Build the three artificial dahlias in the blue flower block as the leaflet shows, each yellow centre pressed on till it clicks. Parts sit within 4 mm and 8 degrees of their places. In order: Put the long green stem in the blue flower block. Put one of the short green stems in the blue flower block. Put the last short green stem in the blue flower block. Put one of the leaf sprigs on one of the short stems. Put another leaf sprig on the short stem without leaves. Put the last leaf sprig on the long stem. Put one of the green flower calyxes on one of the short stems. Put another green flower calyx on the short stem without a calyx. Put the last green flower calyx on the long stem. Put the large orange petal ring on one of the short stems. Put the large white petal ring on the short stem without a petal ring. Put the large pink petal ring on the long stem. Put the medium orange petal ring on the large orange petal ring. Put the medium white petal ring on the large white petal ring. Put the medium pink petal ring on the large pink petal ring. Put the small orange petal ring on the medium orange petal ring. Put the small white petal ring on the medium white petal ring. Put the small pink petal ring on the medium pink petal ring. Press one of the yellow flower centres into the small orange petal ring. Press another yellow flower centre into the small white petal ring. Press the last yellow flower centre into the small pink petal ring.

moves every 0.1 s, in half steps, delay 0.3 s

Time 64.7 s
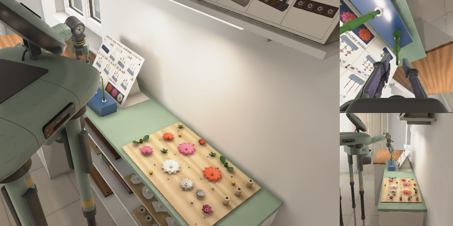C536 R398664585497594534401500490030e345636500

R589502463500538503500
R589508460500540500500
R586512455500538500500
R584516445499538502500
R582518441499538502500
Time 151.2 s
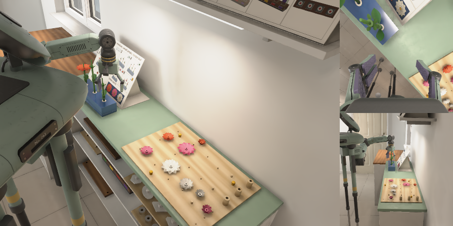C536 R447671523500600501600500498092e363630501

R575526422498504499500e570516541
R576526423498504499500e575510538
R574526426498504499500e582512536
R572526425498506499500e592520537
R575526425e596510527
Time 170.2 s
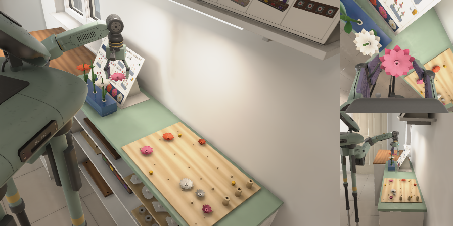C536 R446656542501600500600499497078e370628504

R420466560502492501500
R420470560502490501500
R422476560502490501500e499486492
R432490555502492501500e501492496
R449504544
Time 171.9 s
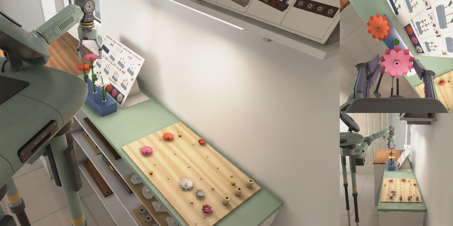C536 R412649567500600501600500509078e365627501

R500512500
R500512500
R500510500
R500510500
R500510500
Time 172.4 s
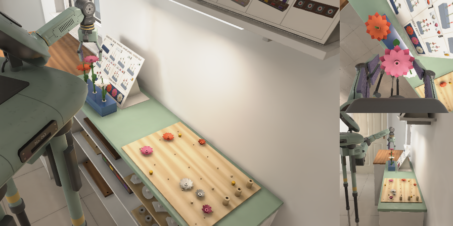C536 R412651567500600501600500509078e364628501

R500512500
R500512500
R500510500
R500510500
R500510500
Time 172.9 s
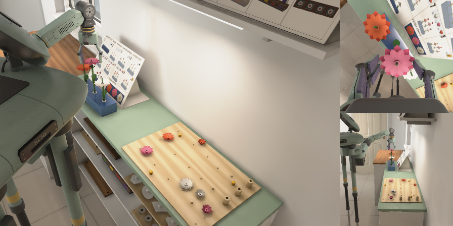C536 R412655567500600501600500509078e362630501

R500510500
R500510500
R500508500
hold
R500502500
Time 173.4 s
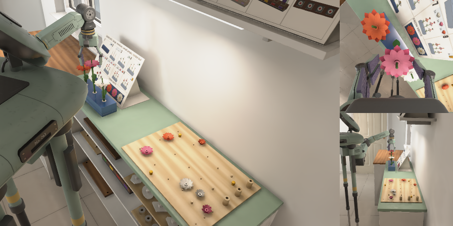C536 R412657567500600501600500509078e362631501

hold
hold
R500502500500500500514
hold
hold
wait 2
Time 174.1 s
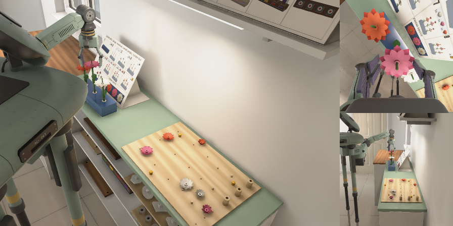C536 R412658567500600501600500509081e361632501

hold
hold
hold
hold
R500480500
R503462497
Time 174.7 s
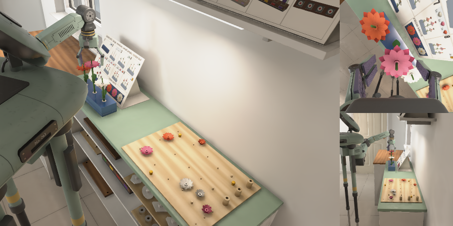C536 R412658567500600501600500509092e361632501

R518454479500506500500
R537460460500512500500
R559476440500520500500
R574498432500524500477
R584518433500526500500
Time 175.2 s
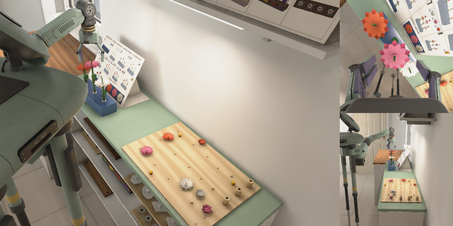C536 R415651564501600501600499506092e363629500

R589532436497526500500
R589540439497524500500e521508518
R586546442498524499500
R586548442498524499500
R588548444498524499500
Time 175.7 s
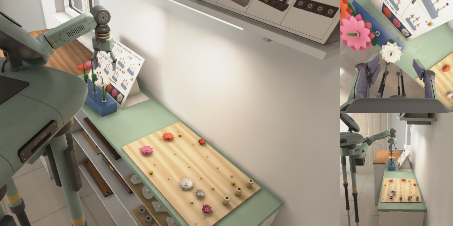C536 R436653547500600501599500484074e365628502

R585548444498524499500
R586548442498524499500
R585548444498524499500
R588548444498524499500
R588546444500524500500
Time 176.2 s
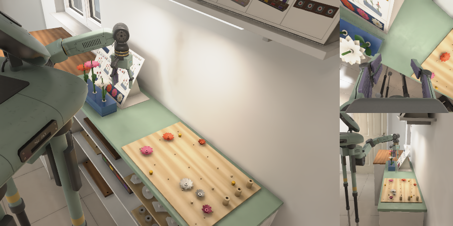C536 R459666531500600500593500463069e374632508

R584546445501524498500e568508519
R585546444500524497500
R588546444498524499500
R588544444498524499500
R587546445500524500500
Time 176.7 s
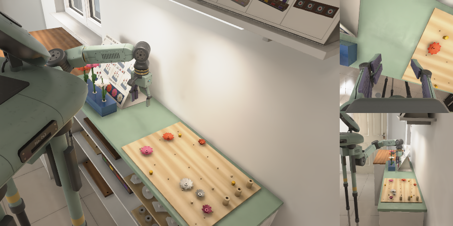C536 R485680515500600500581500441069e396635516

R584548445501524498500
R581552448500524497500
R569556456500518497500
R551556468501512498500
R528546482
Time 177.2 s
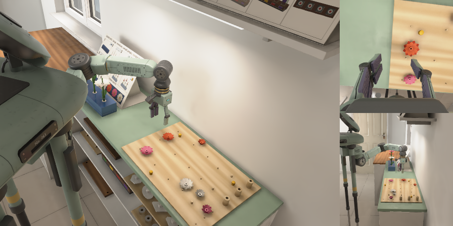C536 R508693500500600500565500424069e420641518

R511532493
R500516500498500499500
hold
hold
hold
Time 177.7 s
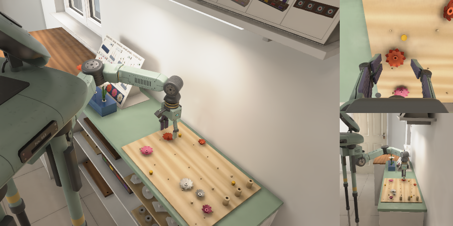C536 R515704495500600500561500421069e428646518

R499510502
R497520500
R499524502
R500522500
R500516500
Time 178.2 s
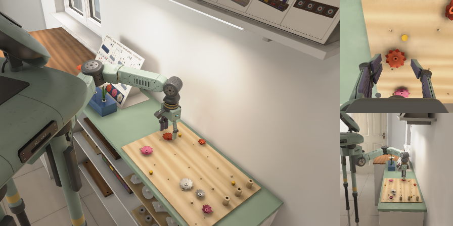C536 R515706495500600500561500421069e427647519

R500510500
hold
hold
R500500500500500500485
hold
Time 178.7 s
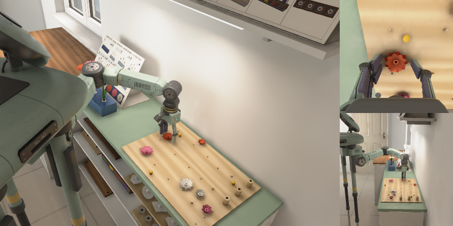C536 R515710495500600500561500421070e427649519

hold
hold
hold
hold
hold
R500500500500500500496
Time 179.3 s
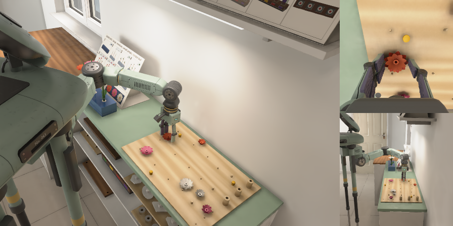C536 R515710495500600500561500421057e427649519

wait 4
R500482500
R497460500
R484440510500496500500
R466432524500494500500
R448434539500490500500
R432440552500486500500
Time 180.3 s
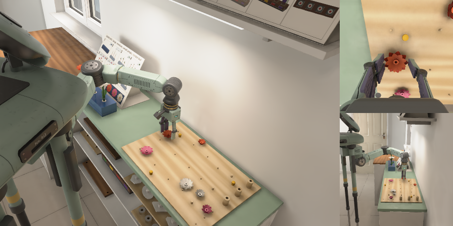C536 R513702496500600500562500421057e426645518

R425446557499484502500
R422450560499484502500
R424452561500486503500
R424452561500486503500
R425452562502486501500
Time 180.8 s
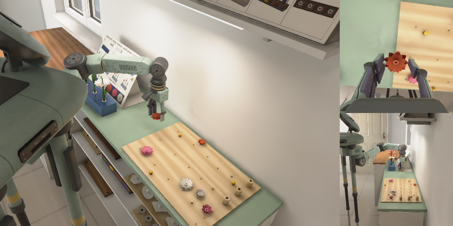C536 R498687508501600500570499429057e411640519

R427456564500486500500
R427458567500486500500
R425458570499486502500
R427460567500486503500
R429458568502486501500e459482480
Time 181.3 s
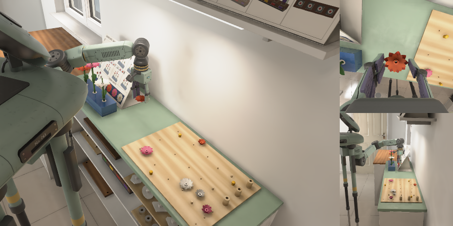C536 R477675525501600500579499439057e392636515

R427458569502486501500
R429458568502486501500
R430458569502486501500
R432456570502486501500
R433458572500486500500
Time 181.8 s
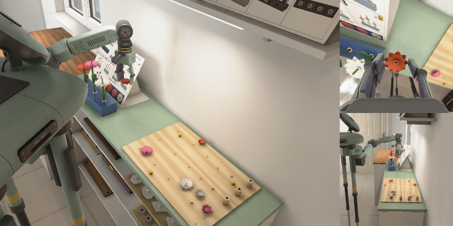C536 R458663543501600500586499449057e379633511

R432460573502486501500
R428464575502484501500
R426470574502484501500
R423478568502486501500
R417486566502486501500
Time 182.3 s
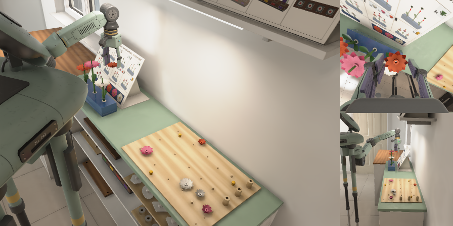C536 R437651565501600499593499463057e378628508

R410494559502484501500
R407504550503484503500
R404516541503484503500
R408530534502484501500
R426548521500488500500
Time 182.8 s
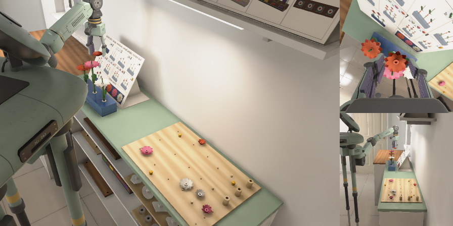C536 R416647580501600499597499475057e379627508

R450558510
R475550502502498501500
R490532499
R500514500
hold
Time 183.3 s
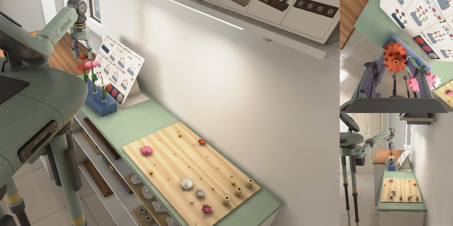C536 R397658586501600500599499484057e372632507

hold
R500500500
hold
R500504500
R500508500
R500510500
R500512500
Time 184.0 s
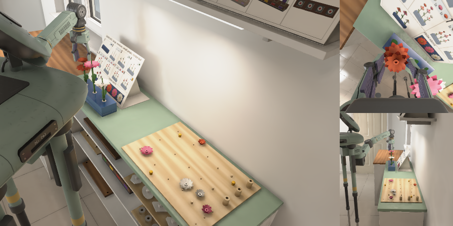C536 R396661586500600500599500485057e369634506

R500512500
R500512500
R500510500
R500510500
R500512500
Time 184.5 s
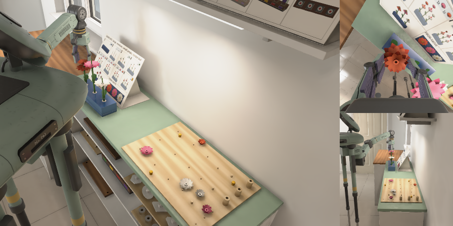C536 R396664586500600500599500485057e367636506

R500512500
R500512500
R500510500
R500510500
R500510500
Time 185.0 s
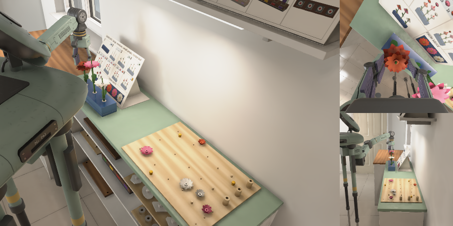C536 R396668586500600500599500485057e366637506

R500508500
hold
R500500500
hold
hold
hold
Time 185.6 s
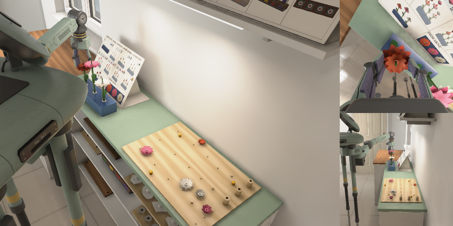C536 R396669586500600500599500485057e365638506

hold
hold
R500500500500500500514
R500500500500500500513
hold
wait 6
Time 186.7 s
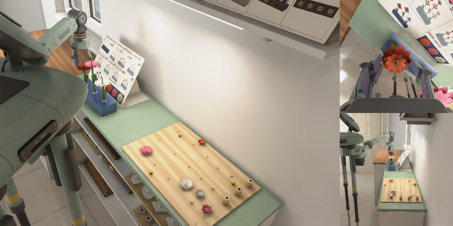C536 R396669586500600500599500485070e365638506

hold
R500482500
R504460501
R516434500
R529420493500502500500
R546424471
R557440446500502500500
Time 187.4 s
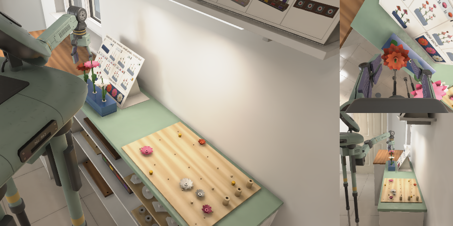C536 R398661586501600500599499485070e369634507

R561456426500502500500
R562470416500502500500
R563482411
R564492410497502500500
R564504413497504500500
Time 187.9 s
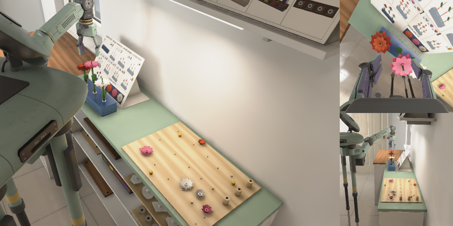C536 R410647574500600501599500483070e371627504

R566514414e485496487
R567522415e488496490
R567526415497502497500
R567530418
R566532420498502499500
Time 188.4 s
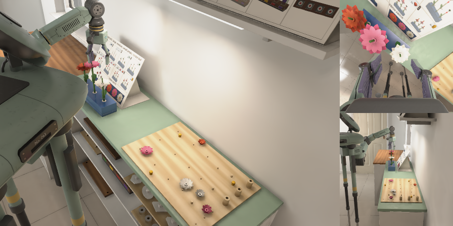C536 R430648548499600501598501481070e364624499

R570532418498502499500
R570532418498502499500
R568530421498502499500e525490508
R568532421498504499500e529486509
R566532420e537492516
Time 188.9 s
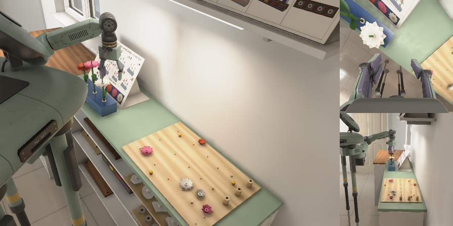C536 R448656526500600501598500479070e367624500

R566532420e548516533
R568532421498502499500e554518536
R568534421e560506528
R566532420498502499500e569514533
R566532420e576514531
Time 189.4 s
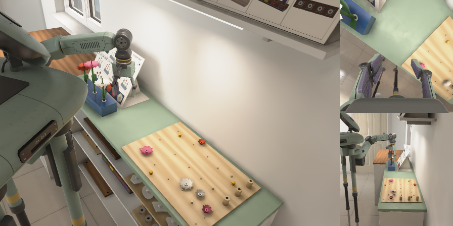C536 R464663507500600501597500477070e375623504

R566532423498504499500e586518529
R568534421e594522525
R568532421498502499500
R569532420498502499500e600512509
R568530421e607524507
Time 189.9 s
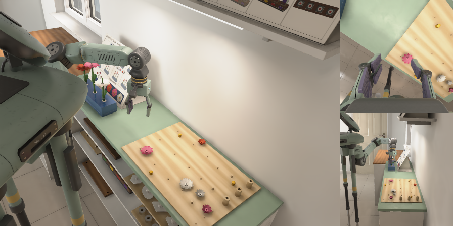C536 R484673483500600501597500475070e400627513

R566532423498502499500
R568532424
R568532421498502499500e609528483
R568532424500504497500e608536479
R569534422e601522468
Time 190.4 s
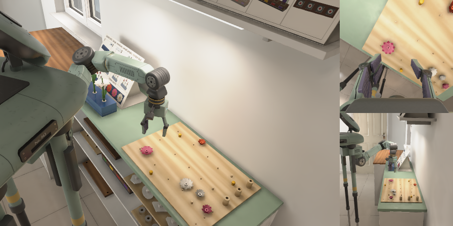C536 R502682462500600500596500473070e429629513

R568532424e592506457
R566532423500502500500
R567536425
R565540427498502499500
R555544442500502497500
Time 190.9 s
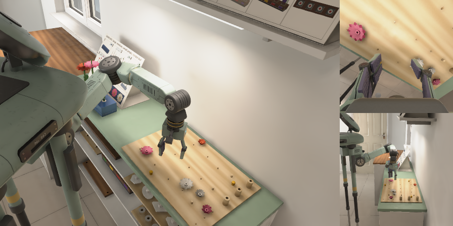C536 R521691441499600500596501471070e456635503

R542546454
R524538475
R509528492
R503514503
hold
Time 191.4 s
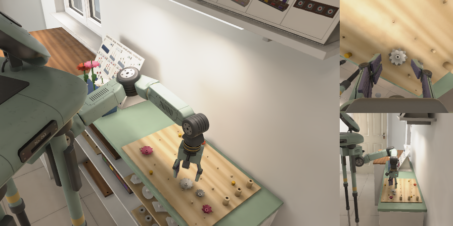C536 R533702426499600501595501470070e472640492

hold
hold
hold
R500510500
R498520499
R498524499
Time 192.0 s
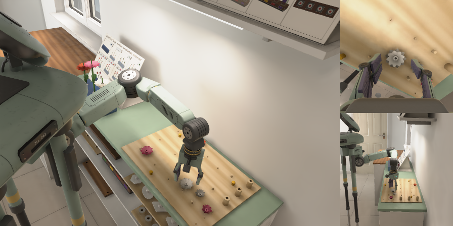C536 R534704426500600500595500470070e472641492

R500522500
R500516500
R500510500
hold
hold
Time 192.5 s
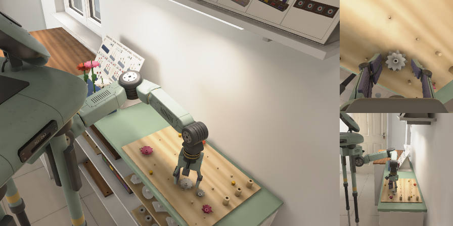C536 R534709426500600500595500470070e473643493

R500500500500500500484
hold
hold
hold
hold
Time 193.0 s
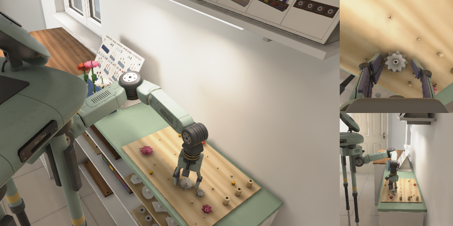C536 R534710426500600500595500470065e473644493

hold
R500500500500500500496
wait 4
R500482500
R497462503
R486444517500498500500
R473438532500494500500
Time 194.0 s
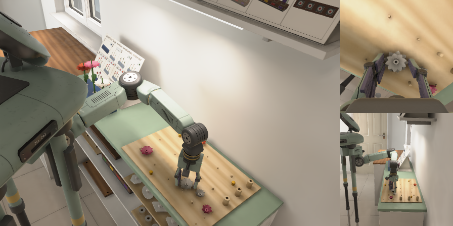C536 R534708426500600500595500470057e473643493

R454442553499488502500
R441456568499484502500
R434464577500484500500
R428468581502484501500
R429470579500484503500
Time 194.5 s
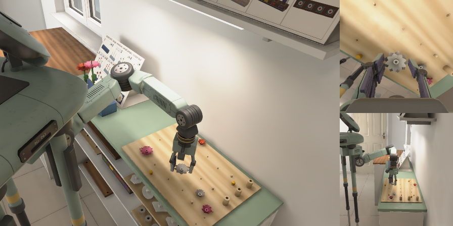C536 R525694437501600500597499477057e460636501

R431472580500484503500
R431472580500484503500
R431472580502484501500
R432472579500484500500
R431472580499482502500
